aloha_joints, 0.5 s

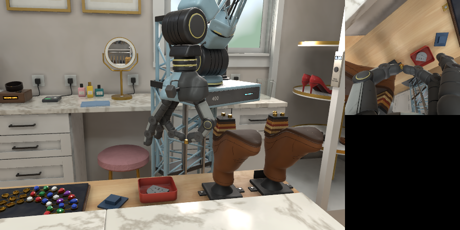R joints 9 34 -49 117 39 46 68, 452 -421 204, 4 1 -100, -87 -49 -4, 4, tips 0 -17 159, 30 95 176, 0 11 160, -30 97 176. Torso joints 519. Camera 987 -836 436, -80 56 -24, 57 82 1
[0.152, 0.594, -0.863, 2.035, 0.688, 0.806, 1.193, 0.03, 0.000, -0.017, 0.159, 0.030, 0.095, 0.176, 0.000, 0.011, 0.160, -0.030, 0.097, 0.176, 0.519]

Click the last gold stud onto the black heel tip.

[-0.173, 0.419, -1.074, 2.147, 0.552, 0.853, 1.584, 0.00, 0.000, -0.010, 0.154, 0.030, 0.094, 0.176, 0.000, -0.001, 0.153, -0.030, 0.097, 0.176, 0.519]
